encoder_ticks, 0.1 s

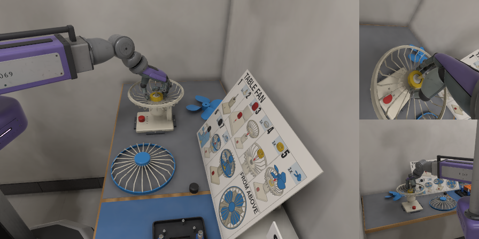R joints -52 87 29 -8 -52 14, 436 484 134, -1 -2 -100, 75 66 -2, 51, tips 15 15 122, 24 80 123, 7 80 123, -9 31 77, -18 31 68. Torso joints 709. Camera 717 -220 596, -21 77 -61, 96 27 1
1457,3043,29,1953,1454,2202,51,15,15,122,24,80,123,7,80,123,-9,31,77,-18,31,68,709

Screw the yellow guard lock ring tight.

1523,3043,40,2228,1436,1736,51,15,15,122,24,80,123,7,80,123,-9,31,78,-18,32,70,709
